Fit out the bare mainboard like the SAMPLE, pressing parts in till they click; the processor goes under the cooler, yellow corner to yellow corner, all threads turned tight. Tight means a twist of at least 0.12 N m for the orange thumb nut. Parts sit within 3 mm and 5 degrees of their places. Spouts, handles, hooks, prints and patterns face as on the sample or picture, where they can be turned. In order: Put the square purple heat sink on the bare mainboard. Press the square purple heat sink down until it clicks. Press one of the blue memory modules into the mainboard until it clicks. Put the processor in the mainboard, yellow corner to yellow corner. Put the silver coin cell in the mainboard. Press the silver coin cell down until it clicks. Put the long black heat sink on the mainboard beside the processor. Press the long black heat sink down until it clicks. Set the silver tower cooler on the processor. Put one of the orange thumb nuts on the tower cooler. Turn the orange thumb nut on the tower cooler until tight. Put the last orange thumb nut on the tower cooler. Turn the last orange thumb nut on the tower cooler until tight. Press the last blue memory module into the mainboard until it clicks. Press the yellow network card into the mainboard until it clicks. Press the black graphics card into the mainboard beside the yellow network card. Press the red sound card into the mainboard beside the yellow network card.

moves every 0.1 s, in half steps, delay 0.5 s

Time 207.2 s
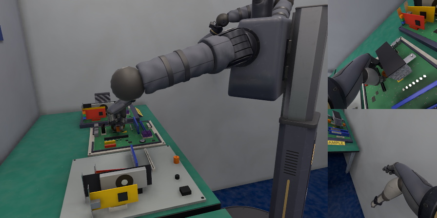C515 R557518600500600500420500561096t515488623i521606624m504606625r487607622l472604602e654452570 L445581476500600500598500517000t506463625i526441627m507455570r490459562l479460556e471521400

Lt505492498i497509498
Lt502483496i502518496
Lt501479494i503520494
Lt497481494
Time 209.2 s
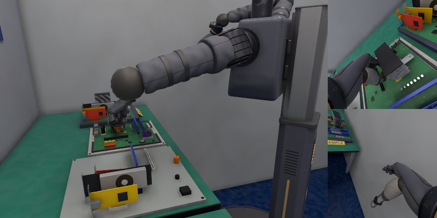C515 R558518601500600500420500561096t515488623i521606624m504606625r487607622l472604602e654452570 L445581477500600500599500517000t509464625i526443626m507455570r490459562l479460556e471521401

Lt501500500i498500500m500501502r500500501
Lt505502500i496499500m499501504r500501503l500500502
Li494498500m499501504
Lt504494500i496503500r500500503l500501503
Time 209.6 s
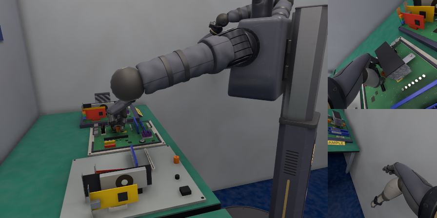C515 R557518600500600500420500561096t515488623i521606624m504606625r487607622l472604602e654452570 L445581476500600500599500517007t508468624i523437626m507455570r490459562l479460556e472522400

Lt501495500i498505500
Lt500495500i499506500
Lt500497499i500505499
Lt501491497i502510496m500500498r500500498l501500498
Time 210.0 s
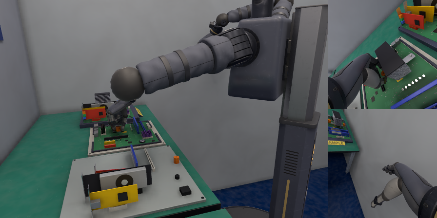C515 R557518600500600500420500561096t515488623i521606624m504606625r487607622l472604602e654452570 L445581476500600500599500517009t513470624i518436626m506456573r490460564l479460558e472522400

Lt502484495i503516494m500500497r500500497
Lt502483494i503517493m500500497r500500497l501500497
Lt502483494i503517494m500500497r500500497
Lm500500497r500500497l501500497
Lm500500497r500500497
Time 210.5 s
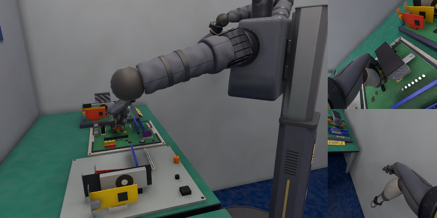C515 R557518600500600500420500561096t515488623i521606624m504606625r487607622l472604602e654452570 L445581476500600500599500517005t515467625i515438626m506457574r490459566l478461560e471521400

Lm500500497r500500497l500500498
Lm500500497r500500497l500500498
Lt502488496i501513496m500500497l500500498
Lt501493498i500508498m500500497r500499497l500499498
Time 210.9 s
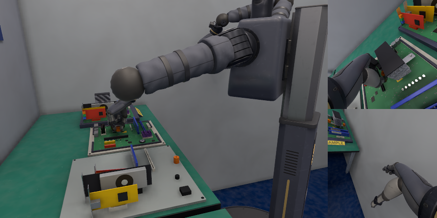C515 R557518600500600500420500561096t515488623i521606624m504606625r487607622l472604602e654452570 L445581476500600500599500517003t515466624i517439625m506456570r490460563l479461557e472522400

Lr500499498
Lm500499498r500499499l500499499
Lr499498499l500499499
hold
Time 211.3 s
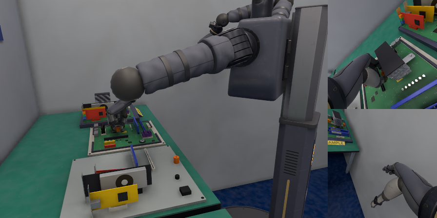C515 R557518600500600500420500561096t515488623i521606624m504606625r487607622l472604602e654452570 L445581476500600500599500517003t515466624i517439626m506456567r490460559l479460554e472522400

Lt502492498i501510497
Lt502491498
hold
Li501511497
Lt502490497
Lt501488496i502512496m500500501r500500501l500500501
Lt500502500i501498500m500500502r500501502
Lt500505500i500495500m500500503r500501502l500501502
Lm500500503r500500502l501501502
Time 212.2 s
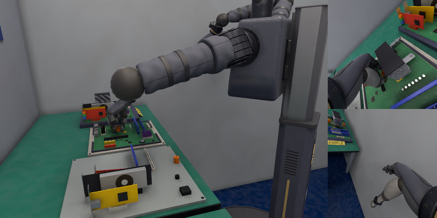C515 R557518600500600500420500561096t515488623i521606624m504606625r487607622l472604602e654452570 L445581476500600500599500517004t515466624i515438626m506455563r490458556l478459551e471521400

Lt501503500r500500502
Li499499500m500500502r500500502l501500502
Lt501499500i499501500
Lt501494499i500506499r500500501
Lt501485497i502515497m500500501r500500501
Lt501480495i503521495l500500501
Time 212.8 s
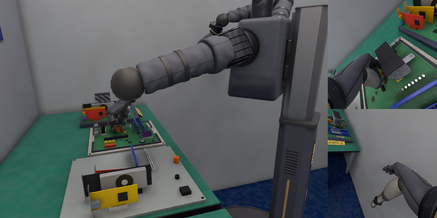C515 R557518600500600500420500561096t515488623i521606624m504606625r487607622l472604602e654452570 L445581476500600500599500517011t515470624i516434626m506455566r490458559l478460554e471521400

Lt497481495i503520494m500500501
Lt497482494m500500501
Lt498481493i504520492r500500501
Lt499480493
Lt500479493i504520492
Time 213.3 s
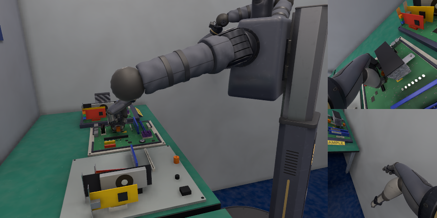C515 R557518600500600500420500561096t515488623i521606624m504606625r487607622l472604602e654452570 L445581476500600500599500517004t516466624i515438626m506456568r490458561l479460555e471522400

Lm500500501
Lt500478494i503520493
hold
Lt501478495i501521493
Lt490496499i504504499
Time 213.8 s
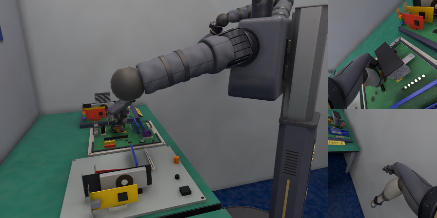C515 R557518601500600500420500561096t515488623i521606624m504606625r487607622l472604602e654452570 L445581477500600500599500517003t514465625i517439626m506456569r490458562l478460556e471521400

Lt488498498i505502499
Lt488499498i503500499
Lt497503499i500497500
Lt505507500i495494500
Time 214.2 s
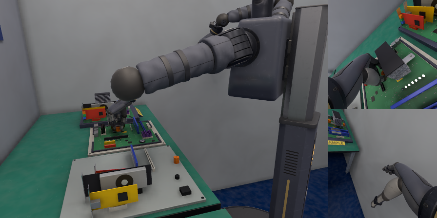C515 R558518600500600500420500561096t515488623i521606624m504606625r487607622l472604602e654452570 L445581476500600500599500517002t514464626i522439626m506456570r490458562l478460556e471521400

Lt511507500i489493500
Lt513505500i488495500
Lt509499500i493501500
Lt504490498i498511498
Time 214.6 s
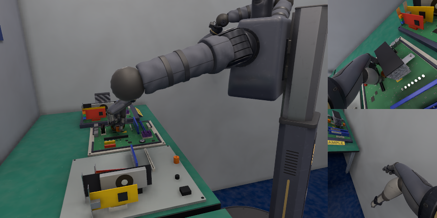C515 R557518601500600500420500561096t515488623i521606624m504606625r487607622l472604602e654452570 L445581477500600500599500517000t502462624i528441626m506456570r490458562l478460556e471522400

Lt502481495i502519495
Lt502480494i503520494
Lt497482494
Lt497481494i503520493
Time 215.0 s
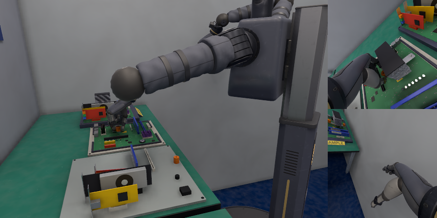C515 R557518601500600500420500561096t515488623i521606624m504606625r487607622l472604602e654452570 L445581476500600500599500517010t512470624i518434626m506456570r490458562l478460556e472522400

hold
Lt500480493i504520492
Lt500479494
Lt501478494i504520493
Li502520493
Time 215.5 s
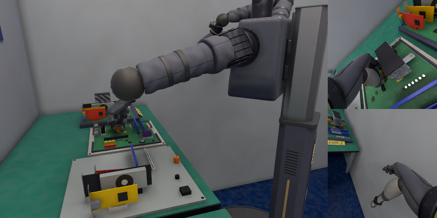C515 R557518600500600500420500561096t515488623i521606624m504606625r487607622l472604602e654452570 L445581476500600500599500517003t515465624i516439626m506456570r490458562l478460556e472521400

Lt501478494i500521493
Li497521492
Lt499487497i497513495
Lt493496499i501503499
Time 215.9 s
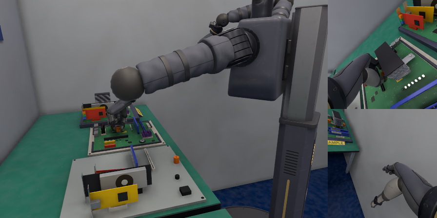C515 R558518600500600500420500561096t515488623i521606624m504606625r487607622l472604602e654452570 L445581477500600500599500517003t513465625i519439626m506456570r490458562l478460556e471522400

Lt489500499i505498500
Lt492501498i503496500
Lt500505499i497494500
Lt509507500i491493500
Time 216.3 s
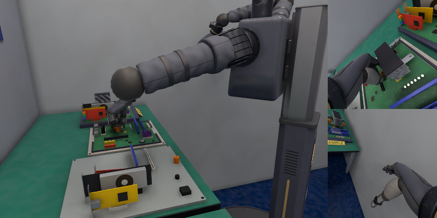C515 R558518601500600500420500561096t515488623i521606624m504606625r487607622l472604602e654452570 L445581477500600500599500517000t512463626i525443626m506456570r490458562l478460556e471522401

Lt512506500i489495500
Lt499499500i501501500
L500500502t501501500i498500500m500501502r500501501l500500501
Lt504503500i496500500m500501504r500502504l500500502
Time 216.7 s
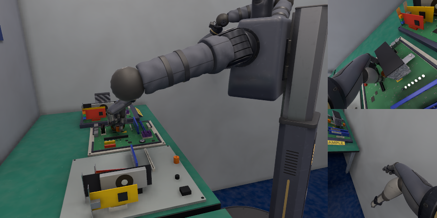C515 R557518600500600500420500561096t515488623i521606624m504606625r487607622l472604602e654452570 L445581476500600500599500517000t502463625i529441626m506456570r490458562l478460556e471522400

hold
Lr500500502
hold
Li499500499l500501501
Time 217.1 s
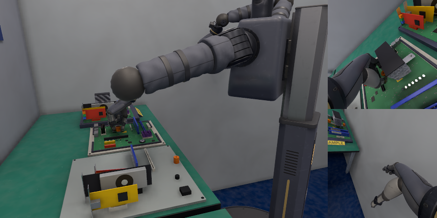C515 R557518601500600500420500561096t515488623i521606624m504606625r487607622l472604602e654452570 L445581476500600500599500517009t511469625i520435626m506456570r490458562l478460556e472522400

L500500498
Ll501501501
hold
hold
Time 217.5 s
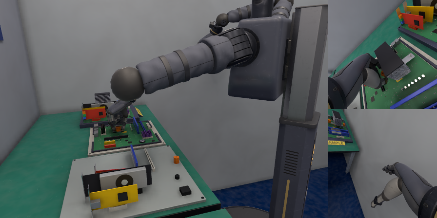C515 R557518600500600500420500561096t515488623i521606624m504606625r487607622l472604602e654452570 L445581477500600500599500517011t515472625i516435625m507457574r490460566l478460559e471522401

L509484490500502500500t501504499i500496500
L521472479500506500500
L538478460500526500500t500503500
L553490445500548500500
L555496443500560500500
L551496449500566500500
L549498450500568498500
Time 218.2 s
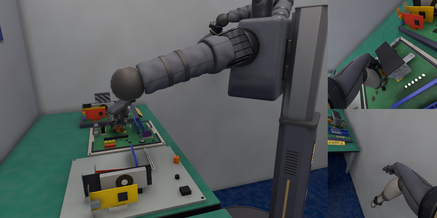C515 R557518601500600500420500561096t515488623i521606624m504606625r487607622l472604602e654452570 L446580476500600500599500516013t515473625i515434625m507457574r490460566l479461559e472521399

L547498450500570498500
L549500450500570498500
L549500452502568498500
L542500454502562498500
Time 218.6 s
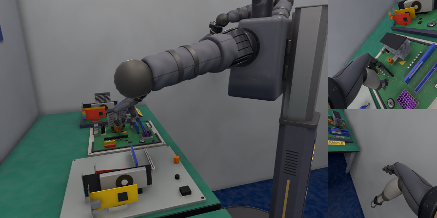C515 R557518600500600500420500561096t515488623i521606624m504606625r487607622l472604602e654452570 L456577465499600500599501485017t515476625i515431625m507457574r490460566l479461559e479515381

L538500458500558500500
L534500464500554500500
L530498466500548500500e531466490
L530500468500544500500
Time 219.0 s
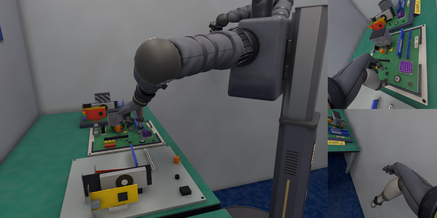C515 R557518600500600500420500561096t515488623i521606624m504606625r487607622l472604602e654452570 L467576454500600499577500437017t515476625i515431625m507457574r490460566l479461559e495503362

L532500468500546498500
L532500468500548498500
L532500468500548500500
L536498464500554500500
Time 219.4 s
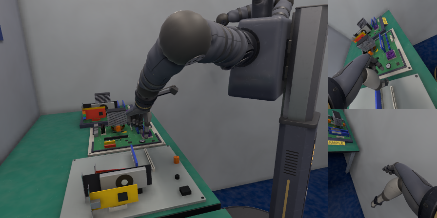C515 R558518600500600500420500561096t515488623i521606624m504606625r487607622l472604602e654452570 L476576445500600500542500409017t515476625i515431625m507457574r490460566l479461559e507492355

L542498456500562500500
L549498452500568500500
L549500450500570498500
L551500449500564498500
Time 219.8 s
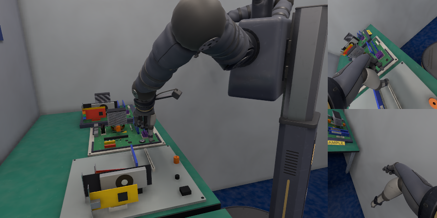C515 R557518600500600500420500561096t515488623i521606624m504606625r487607622l472604602e654452570 L482576437500600500509500400017t515476625i515431625m507457574r490460566l479461559e512487353

L555502443500554500500
L549510450498536500500
L528520471498516500500
L511522489
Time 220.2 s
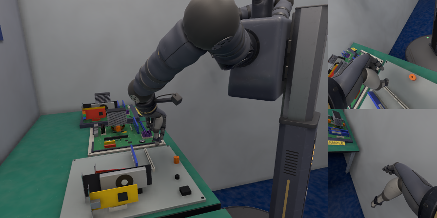C515 R557518600500600500420500561096t515488623i521606624m504606625r487607622l472604602e654452570 L492576428499600500464500407017t515476625i515431625m507457574r490460566l479461559e517487351

L502512496
hold
L500500500
hold
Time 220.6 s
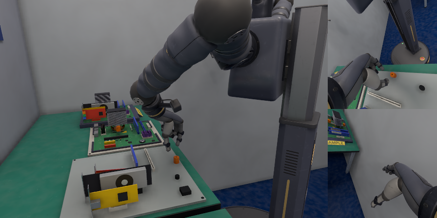C515 R557518600500600500420500561096t515488623i521606624m504606625r487607622l472604602e654452570 L503577417500600500431500428017t515476625i515431625m507457574r490460566l479461559e522484350

hold
hold
hold
hold
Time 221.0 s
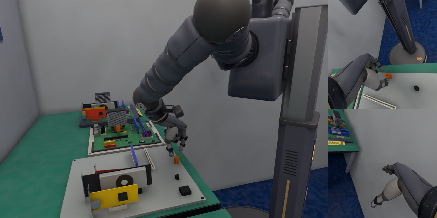C515 R557518600500600500420500561096t515488623i521606624m504606625r487607622l472604602e654452570 L504579415500600500430500429017t515476625i515431625m507457574r490460566l479461559e521484350

L500514500500502500500
L498530500
L496532500
L498524500
L500512498
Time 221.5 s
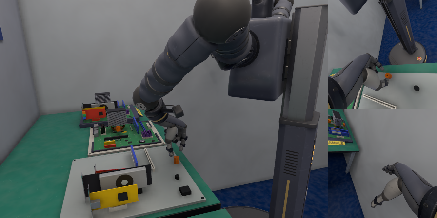C515 R557518600500600500420500561096t515488623i521606624m504606625r487607622l472604602e654452570 L504579415500600500430500429017t515476625i515431625m507457574r490460566l479461559e521484350

hold
hold
hold
Lt500494500i500503501
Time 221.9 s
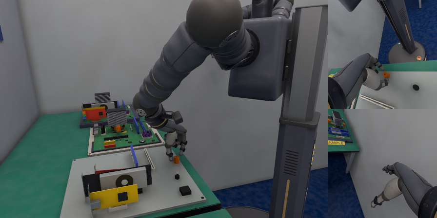C515 R557518600500600500420500561096t515488623i521606624m504606625r487607622l472604602e654452570 L504584415500600500429500430017t515476625i515431625m507457574r490460566l479461559e517486351

hold
Lt500494500i500505500
Lt500495500i500507500
Lt500495500i500507500
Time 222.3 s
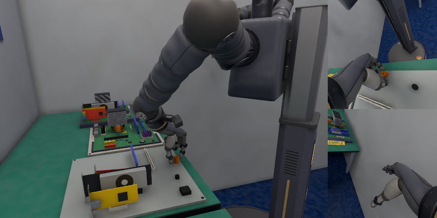C515 R558518600500600500420500561096t515488623i521606624m504606625r487607622l472604602e654452570 L504586415500600500429500430017t515476625i515431625m507457574r490460566l479461559e517487351

Lt500495500i500506500
Lt500496499i500505499
Lt501491497i502509497m500500498r500500498l500500499
Lt501487495i502513495m500500497r500500497l500500497
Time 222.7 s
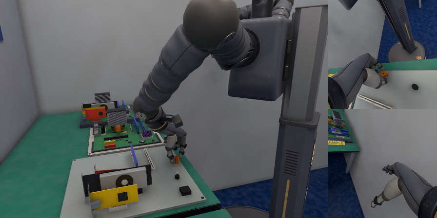C515 R557518600500600500420500561096t515488623i521606624m504606625r487607622l472604602e654452570 L504586415500600500429500430009t515470625i516435626m507457574r490460566l479461559e517487351

Lt502486495m500500497r500500497l501500497
Lt502485495i502514495m500500497r500500497
Lm500500497r500500497l501499498
Lt502486496m500500497l500500498
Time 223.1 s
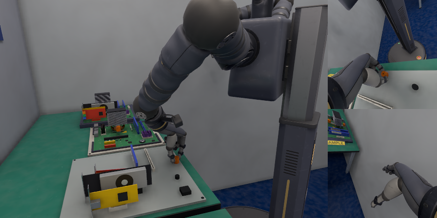C515 R557518600500600500420500561096t515488623i521606624m504606625r487607622l472604602e654452570 L504586415500600500429500430005t515468625i515439626m507457574r490460566l479461559e517487351

Lm500500497r500500497l500500498
Lm500500497l500500498
L500496500m500500497r500499497l500499498
L500478502
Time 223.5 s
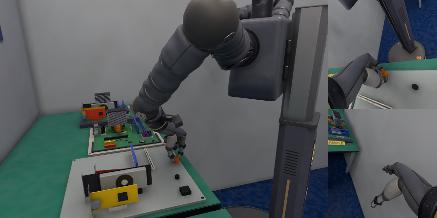C515 R557518600500600500420500561096t515488623i521606624m504606625r487607622l472604602e654452570 L504586415500600500429500430004t515467624i515440626m507456570r490460562l479461556e517487351

L498456504m500500497l500499498
L489434515m500499498r500499499
L476422531500502500500
L459428552500508500500
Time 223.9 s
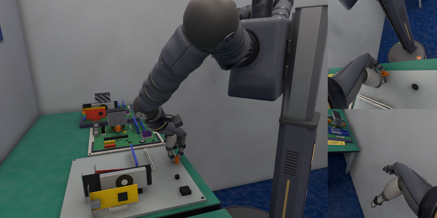C515 R557518600500600500420500561096t515488623i521606624m504606625r487607622l472604602e654452570 L504586415500600500429500430004t515467624i515440626m507456566r490460559l479460553e517487351

L446442571500512500500r499499499l500499500
L436458583500514498500
L431470589500516498500
L431476589500516500500
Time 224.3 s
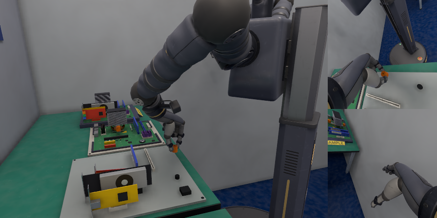C515 R558518600500600500420500561096t515488623i521606624m504606625r487607622l472604602e654452570 L502574417499600500429500430004t515467624i515440626m507455563r490459557l478459551e521484350

L433478589500516502500
L433478589500516502500
L433478589500516500500e417546594
L433478589500516500500e424536604
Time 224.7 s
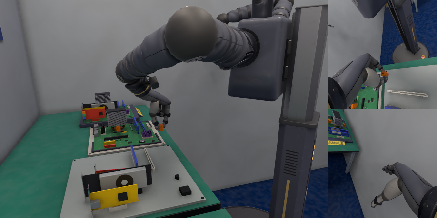C515 R557518600500600500420500561096t515488623i521606624m504606625r487607622l472604602e654452570 L490563433500600500422500437004t515467624i515440626m507455563r490458556l478458551e509492354

L433478589500518502500e434528609
L433478589502518502500
L433478589502516502500
L433478589500516502500
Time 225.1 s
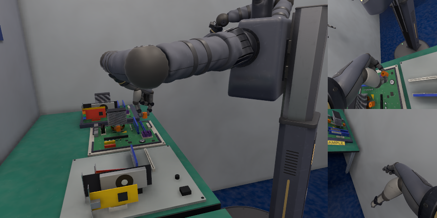C515 R558518600500600500420500561096t515488623i521606624m504606625r487607622l472604602e654452570 L475558453500600500415500447004t515467624i515440626m507455563r490458556l478458551e487507370

L433482589500516502500
L433498589500516502500e481486635
L435518585500516502500e493482638
L448552567500512502500t503486496r500499500e506500618
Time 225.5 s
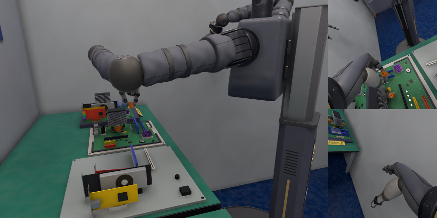C515 R557518600500600500420500561096t515488623i521606624m504606625r487607622l472604602e654452570 L459552473500600500409500459004t515467624i515440626m507455563r490458556l478458551e472514395

L461582548500506502500e515516595
L477594525e515524559
L490588505
L498568498
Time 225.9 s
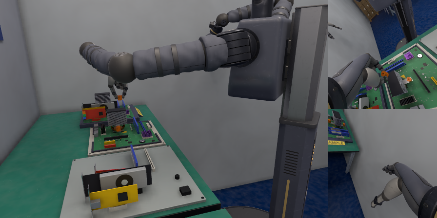C515 R557518600500600500420500561096t515488623i521606624m504606625r487607622l472604602e654452570 L445550493500600500405500470004t515467624i515440626m507455563r490458556l478458551e466513424

L500544498
L500522500
hold
hold
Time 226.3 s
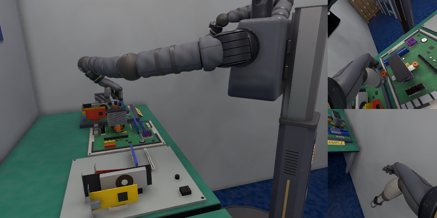C515 R557518601500600500420500561096t515488623i521606624m504606625r487607622l472604602e654452570 L438567502500600499403500474004t515467624i515440626m507455563r490457556l478458551e468515446

hold
hold
hold
hold
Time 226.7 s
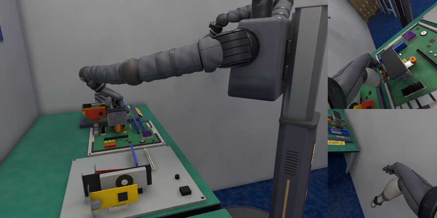C515 R557518600500600500420500561096t515488623i521606624m504606625r487607622l472604602e654452570 L438575502500600500403499474004t515467624i515440626m507455563r490457556l478458551e469519447

L500506500
L498514500502502500500
L498516500
L500514500
L500514500
L500512500
L500508500
